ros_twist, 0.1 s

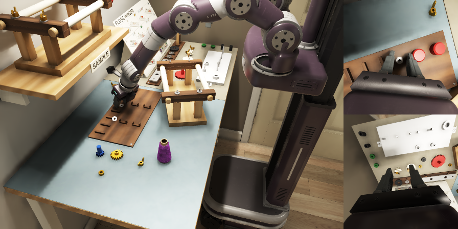R 338 -348 199, -1 0 -100, 1 100 0, 45. L 617 178 17, 41 -24 -88, -50 -87 0, 34. Base. Camera 177 1026 700, 19 -76 -63, -97 -26 1

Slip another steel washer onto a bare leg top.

right_twist: {linear: {x: 0.000, y: 0.000, z: 0.000}, angular: {x: 0.00, y: 0.00, z: 0.00}}
right_gripper: {position: 0.045}
left_twist: {linear: {x: -0.002, y: 0.003, z: -0.001}, angular: {x: 0.00, y: 0.00, z: 0.00}}
left_gripper: {position: 0.000}
cmd_vel: {linear: {x: 0.000, y: 0.000}, angular: {z: 0.00}}
